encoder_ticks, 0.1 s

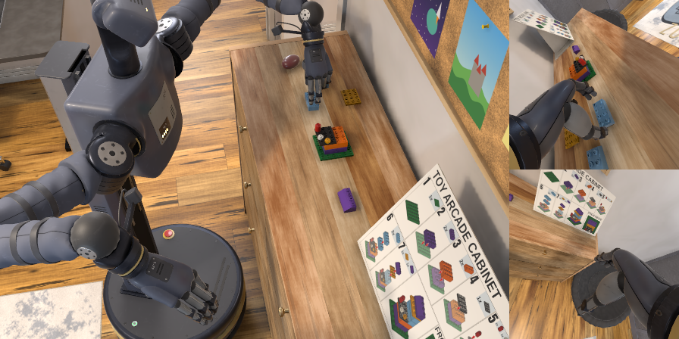R joints 60 119 -33 109 114 -75 2, 337 -509 277, 0 0 -100, 100 0 0, 96, tips 15 -12 123, 21 106 124, 4 106 125, -13 107 122, -28 104 102. L joints 105 81 -109 108 119 -59 -51, 449 323 50, 0 0 -100, -36 93 0, 70, tips 15 -4 124, 24 -90 126, 6 -89 125, -10 -40 66, -21 -40 59. Torso joints 707. Base. Camera 606 -930 1187, -17 62 -77, 97 22 -4
2728,3404,1672,3293,3340,1194,2075,96,15,-12,123,21,106,124,4,106,125,-13,107,122,-28,104,102,3247,2967,805,3279,3402,1373,1471,70,15,-4,124,24,-90,126,6,-89,125,-10,-40,66,-21,-40,59,707,0,0,2048

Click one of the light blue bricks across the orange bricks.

2728,3404,1672,3293,3340,1194,2075,96,15,-12,123,21,106,124,4,106,125,-13,107,122,-28,104,102,3238,2959,803,3271,3405,1379,1459,70,15,-4,124,24,-90,125,6,-89,125,-10,-40,66,-21,-40,59,707,0,0,2048
